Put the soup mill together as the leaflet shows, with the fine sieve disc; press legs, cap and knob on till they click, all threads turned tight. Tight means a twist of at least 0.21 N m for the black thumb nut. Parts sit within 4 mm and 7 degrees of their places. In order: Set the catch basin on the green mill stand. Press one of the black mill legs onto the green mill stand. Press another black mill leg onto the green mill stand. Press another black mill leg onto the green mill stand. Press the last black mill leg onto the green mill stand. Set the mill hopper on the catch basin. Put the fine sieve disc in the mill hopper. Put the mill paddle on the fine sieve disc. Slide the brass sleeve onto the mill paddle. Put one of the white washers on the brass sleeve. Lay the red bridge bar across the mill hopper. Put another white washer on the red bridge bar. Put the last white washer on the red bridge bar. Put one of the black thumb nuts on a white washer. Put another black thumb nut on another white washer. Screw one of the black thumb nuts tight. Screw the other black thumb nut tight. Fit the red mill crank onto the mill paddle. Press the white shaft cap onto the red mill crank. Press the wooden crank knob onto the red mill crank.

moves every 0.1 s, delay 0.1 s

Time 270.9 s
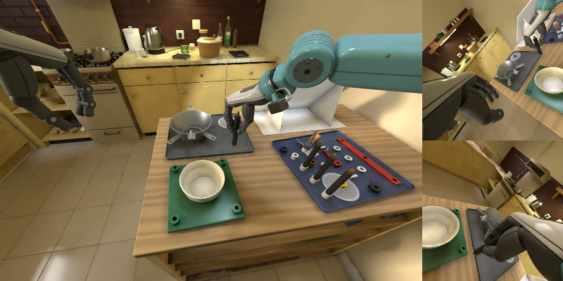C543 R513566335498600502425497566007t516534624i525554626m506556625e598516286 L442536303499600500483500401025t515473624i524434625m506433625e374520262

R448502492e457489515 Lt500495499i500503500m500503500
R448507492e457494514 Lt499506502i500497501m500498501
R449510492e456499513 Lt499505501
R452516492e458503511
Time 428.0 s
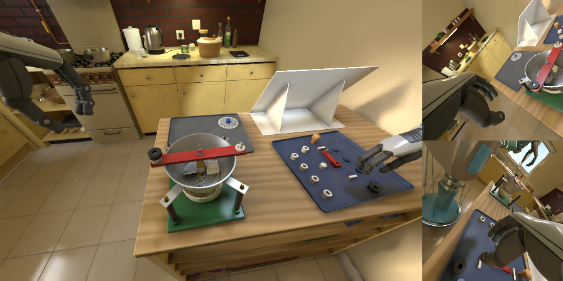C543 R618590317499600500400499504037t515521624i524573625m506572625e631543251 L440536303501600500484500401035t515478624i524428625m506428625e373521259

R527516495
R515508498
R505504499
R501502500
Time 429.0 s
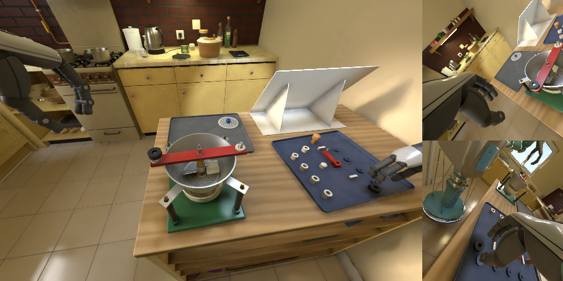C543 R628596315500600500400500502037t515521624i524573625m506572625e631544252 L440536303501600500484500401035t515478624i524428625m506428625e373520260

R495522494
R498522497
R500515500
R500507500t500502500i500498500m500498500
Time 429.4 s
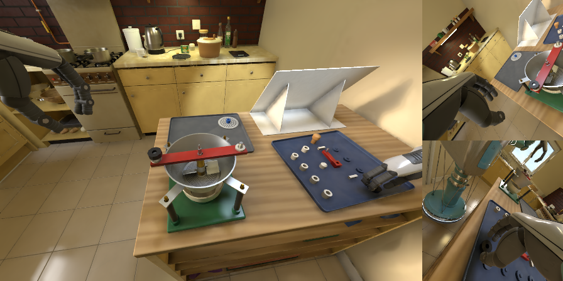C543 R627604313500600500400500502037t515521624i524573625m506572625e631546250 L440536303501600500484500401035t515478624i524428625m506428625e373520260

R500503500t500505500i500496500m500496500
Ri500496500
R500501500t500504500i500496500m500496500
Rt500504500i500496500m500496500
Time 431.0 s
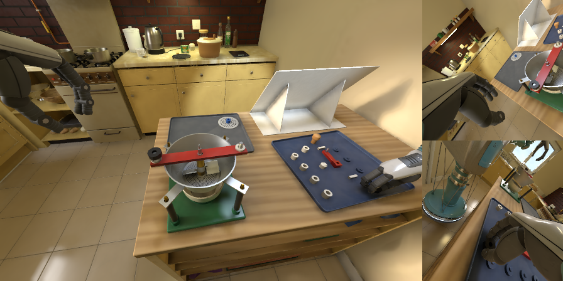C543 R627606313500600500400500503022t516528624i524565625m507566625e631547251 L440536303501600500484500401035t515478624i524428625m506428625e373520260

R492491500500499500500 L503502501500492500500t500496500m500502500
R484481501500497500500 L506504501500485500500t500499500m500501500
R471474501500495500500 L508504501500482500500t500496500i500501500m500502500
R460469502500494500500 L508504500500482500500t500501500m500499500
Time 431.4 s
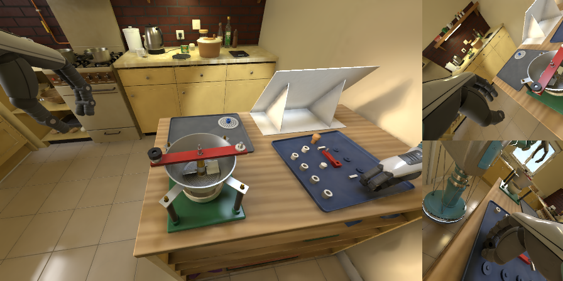C543 R623602313500600500400500501022t516528624i524565625m506566625e631546250 L441537304501600500495500400032t515476624i524429625m506429625e375519262

R454469502500494500500 L508505500500481500500m500499500
R452469502500494501500t500512497i499495498 L508505501500481500500e516483512
R452470501500494501500t500513496i499494498m500493498e497491509 L509505501500482500500i500499500e517479508
R451471501499494501500t500515495i499493498e495490513 L508504501500482500500t500501500e518477505
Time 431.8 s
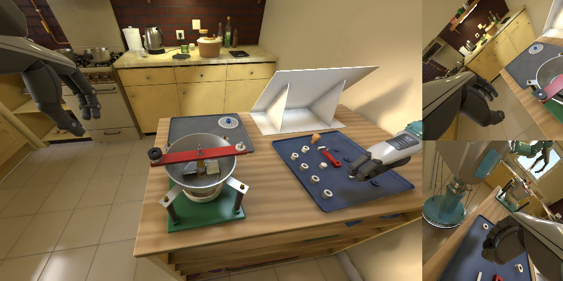C543 R605589314500600500400500492022t516528624i523564625m506566625e632543250 L445539304500600500522500403033t515477624i524429625m506429625e381512268

R451471502500493501500t501515496 L508504500500481500500e519477505
R451473502500493500500t501514496m500492497 L508505501500481500500e520477504
R451473502500494500500t500509498i500495499m500494498 L508505501500482500500e521478503
R450474501500494501500 L508504500500482500500e521481504
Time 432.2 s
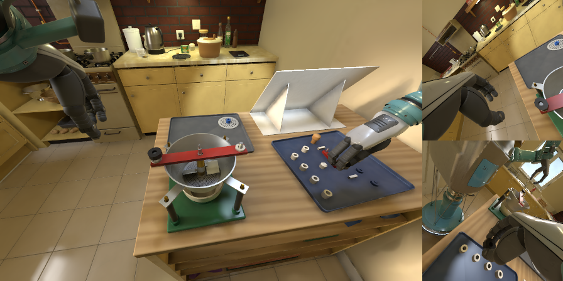C543 R584577314501600500402501482022t515529624i523565625m506566625e629539256 L448541304500600500548500412034t515478624i524428625m506429625e389503270

R449475501500494501500 L508504500500481500500e522481504
R449476502500494501500i499496499 L508505501500481500500e523481502
R449476502500493501500 L508505501500481500500e522484504
R448478502500493500500t500511497 L508505501500482500500e522489507
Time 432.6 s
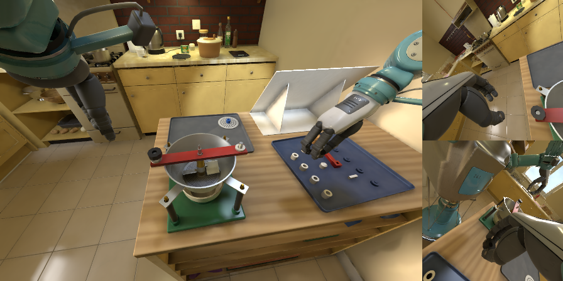C543 R562566314500600500404500473022t515528624i524564625m506566625e622534268 L452543304500600500571500429034t515478624i524428625m506428625e399494271

R447480502500494500500 L508505501500482500500e521491507
R447482502500494501500 L508505500500482500500e522490504
R446485502500495501500 L508504500500482500500e523487500
R447489501500495501500 L508504501500481500500e522488500
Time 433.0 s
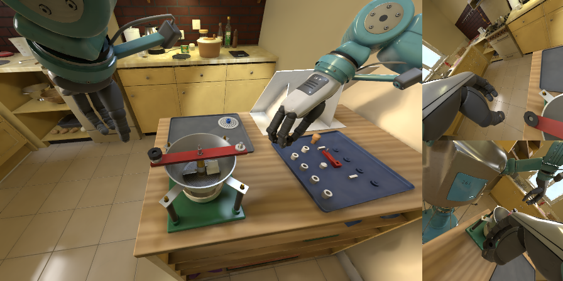C543 R539557315500600500407500464022t515528624i524564625m506566625e610528281 L455545305500600500587500451034t515478624i524428625m506428625e408490274

R452496501 L508505501500481500500e523489500
R461502502t501513496i499494498m500493497 L508505501500482500500e523490498
R477504501t501515496m500492497 L508504500500482500500e521493500
R491504500 L508504500500482500500
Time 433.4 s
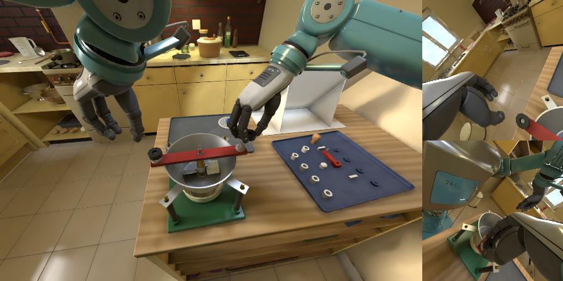C543 R519555315500600499409500460022t515528624i524564625m506566625e596525290 L459547305500600500597500477034t515478624i524428625m506428625e418485274

R498502500t501514496 L508504501500481500500
L508505501500481500500
L508505501500482499500
L508505501500482499500
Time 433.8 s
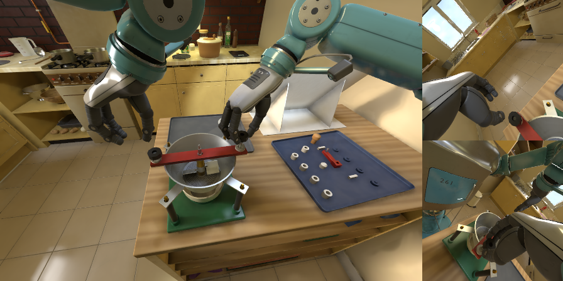C543 R516556316500600500408500460022t515528624i524564625m506566625e595525291 L462549305500600500600500505034t515478624i524428625m506428625e426484276

Rt501512497i499495499m500493498 L508505501500482500500e515500503
Rt500509498i499496499m500494498 L508505500500482500500e522493495
L510505501500486500500e525491492
L512506501500490500500e524493493
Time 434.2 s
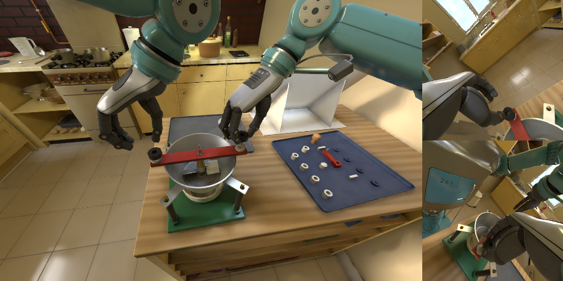C543 R517556316500600500408500460022t516528624i524564625m506566625e595525291 L465551305500600500595500531034t515478624i524428625m506428625e433484277

L509505501500495500500e516497497
L505503501
L502502500
hold
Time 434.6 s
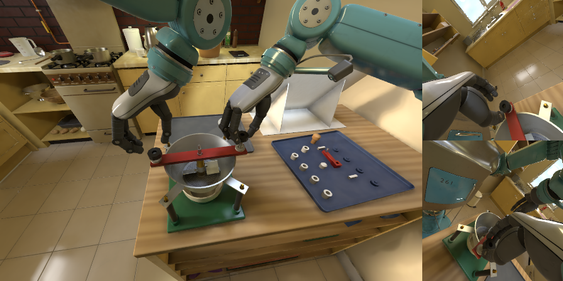C543 R517556316500600500408500460022t515528624i523564625m506566625e595525291 L469553306500600500592500540034t515478624i524428625m506428625e440482275

hold
hold
hold
R500503499502500500500 L499504502
R501506498503500500500 L498508503
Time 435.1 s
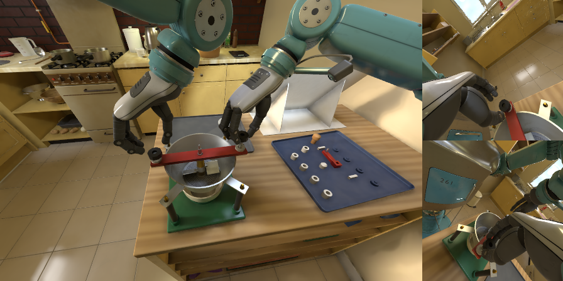C543 R517556316500600500408500460022t515528624i523564625m506566625e595525291 L469553306500600500592500540034t515478624i524428625m506428625e440482275

R501507499503500500500 L498513503
R501506500 L499515502e505502502
R500507500 L499513501e506500500
R500507500 L500509500t500498500i500502500m500503500e504500500
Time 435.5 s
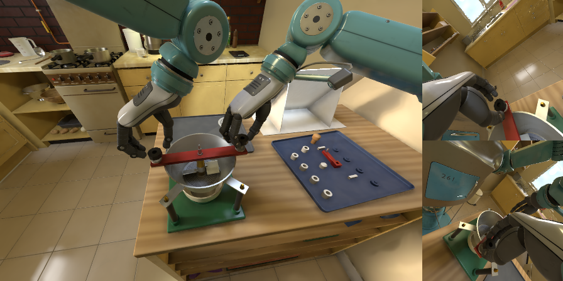C543 R517559315500600504409501460022t515528624i523564625m506566625e596526290 L469558307500600500592500540034t515478624i524428625m506428625e441483277

R500506500 L500505500t500496500i500504500m500505500
R500504500 L500503500t500496500
R500502500 Lt500496500i500504500m500505500
Lt500497500i500504500m500499500
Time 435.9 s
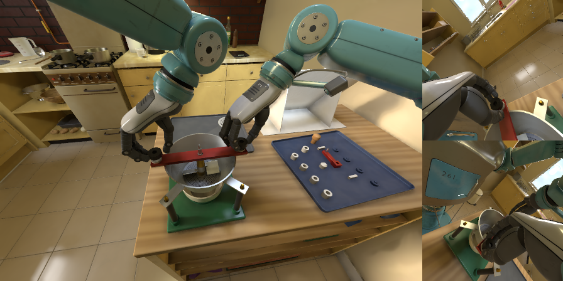C543 R517561315500600503408501460022t515528624i523564625m506566625e597528291 L469561307500600500592500540028t515475624i524432625m506432625e442484277

Lt500497500i500501500m500499500
Lt500499500m500502499
Lt501494498i499503499m500506498
L500500500t501491497i499506498m500507498
R500500500499513500500t500511497 L500500500500512500500t501490497e492502503
R501500500497535500500 L500500500500534500500e478506507
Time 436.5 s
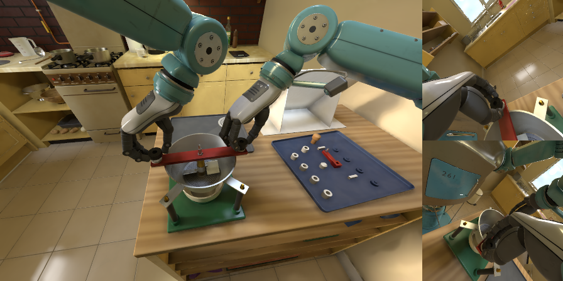C543 R517561315500600504408501460022t515528624i523564625m506565625e597528291 L469561307500600500592500540023t515472624i524433625m507434625e442484277

R501500500497549500500t501512497m500493497 L500500500500549500500t500490498
R500500500498551500500t502513497i499495499m499492497e521475476 L500500500501552500500t500489497i499506499m500505498
R500500500500550501500t502515496i499493498m499490496e511466477 L500499500501550500500t500486496i499507499m499506498
R501500499500549501500 L500499500500548500500t500485496
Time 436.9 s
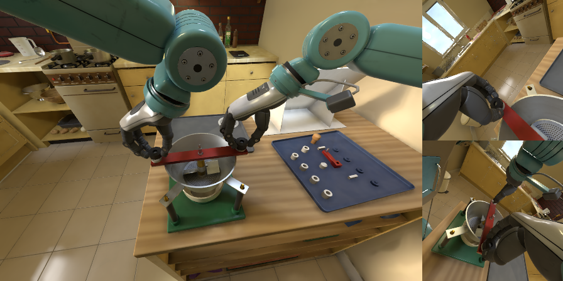C543 R517561315501600500402501519022t515528624i523564625m506566625e605521283 L468561307500600500598500480022t516471624i523434625m507435625e433484278

R501500499500548500500 L500500500500547500500t500486496m500507498e460512502
R500500499500548500500 L500500500500547500500t500485496i499508498
R500500499500549500500e473465497 L500500500500548499500
R500499499500551500500 L501500500500550500500
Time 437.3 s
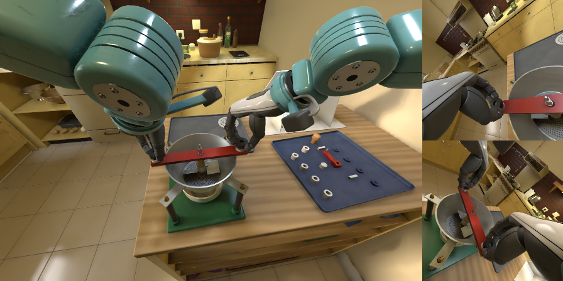C543 R517561315500600499438501578021t515529624i524565625m506566625e603507277 L468561307500600500561500421022t516471624i523434625m506435625e417488276

R500500499500554499500 L501500500500553500500
R500500498500556499500e445469504 L501500500500555500500t501490498i500505499m500505499
R500499498500556499500 L500500500500555500500t501488497i500506498m500506498
R500499498500554499500 L501500500499553500500t502485496i500507498m500507498
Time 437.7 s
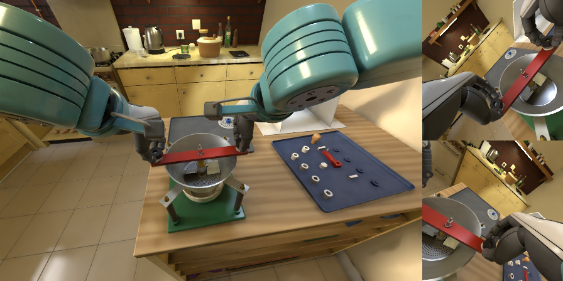C543 R517561315499600499511501599021t515529624i524565625m506566625e585493278 L468561307500600500489500401022t514472624i523435625m506435625e394500272

R500500498500551499500e451492504 L501500500499550500500t502484495i499507498m500507497e473531491
R500500498500548499500 L501500500500548500500
R500499498500548499500 L501500500500548500500e491533509
R500500498500549500500 L501500500500549500500e499539520
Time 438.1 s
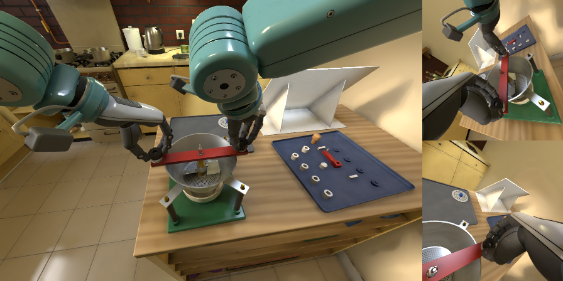C543 R517561315499600500576501565021t516529624i524565625m506566625e564489280 L468561307499600500424499435021t515472624i524435625m506436625e381514268

R499500498500552500500 L501500500500552500500
R499499498499554500500e482524519 L501500500499554500500
R499499498499540500500e493525520 L502500499499540500500
R500500498499518499500 L502500499499519500500
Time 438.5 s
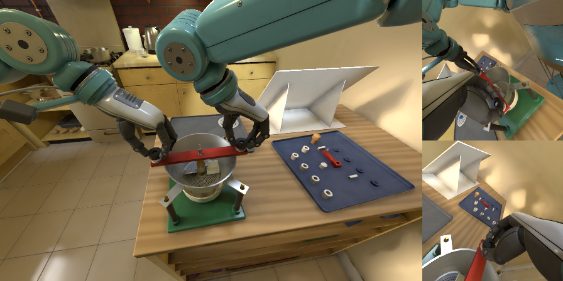C543 R517561315499600501600501496021t516529624i524565625m506566625e553495285 L468561307500600500400500503021t516472624i524435625m507436625e383527277

L501499498500505500500
Rt499514496
Rt498513496i499493498m500492497 Lt499485496i499506498m500505498
Rt499506499i500497500m500496499 L501500499t499493498i500503499m500502499
R500499499499497501500t501500500i500501500m500501500 L501500499499498501500t500501500i500499500m500499500
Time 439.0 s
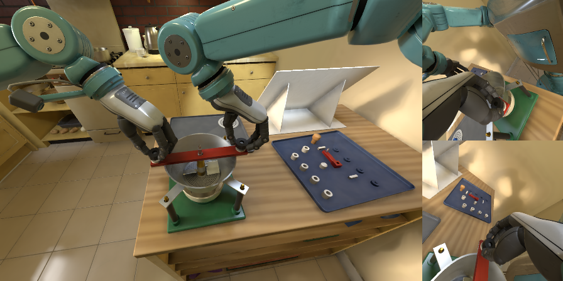C543 R517561315500600501598500480021t517529624i524565625m506565625e552498287 L468561307500600500402500520021t517472624i524435625m507436625e385528280

R500499499500481501500t500499500e501486490 L501500499499482501500i500499500m500499500
R500500499500460500500t500499500i500502500m500502500e505475480 L500500499500460501500t500501500i500498500m500498500
R500499498500449499500t499498500i500502500m500502500 L499500498500449500500t500501500i500497500m500497500
R500500499499448500500t499498500i500503500m500502500 L501500499500448499500
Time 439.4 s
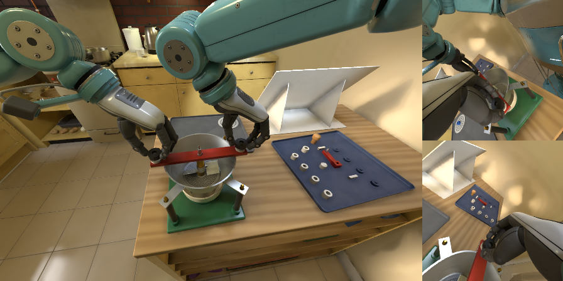C543 R517561315499600501600501509025t517527625i524566625m506567625e553493283 L468561307499600500400499491026t516475624i524433625m507434625e382526276

R501500501499449500500 L501500500500448500500
R500500501500449500500 L501500500500448500500m500499500
R500499499500448501500t499499500 L501499500500448499500
R501500499500447501500m500501500 L501499500500446499500
